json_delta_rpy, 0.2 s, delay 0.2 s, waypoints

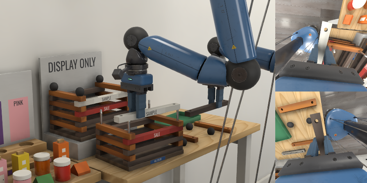R 296 -179 946, 1 0 -100, -100 0 -1, 23. L 276 289 1001, 0 0 -100, 100 -10 0, 23. Base. Camera -595 1233 1323, 66 -72 -19, -74 -68 -1

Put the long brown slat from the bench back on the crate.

{"right": {"position": {"x": 34.7, "y": 55.5, "z": 60.1}, "rotation": {"roll": 0.1, "pitch": 0.1, "yaw": -0.5}, "grip": 0.00}, "left": {"position": {"x": 21.5, "y": -38.0, "z": -0.4}, "rotation": {"roll": 0.2, "pitch": -0.1, "yaw": 0.5}, "grip": 0.00}, "base": {"forward": 0.4, "left": 0.3, "turn_left": 0.0}}
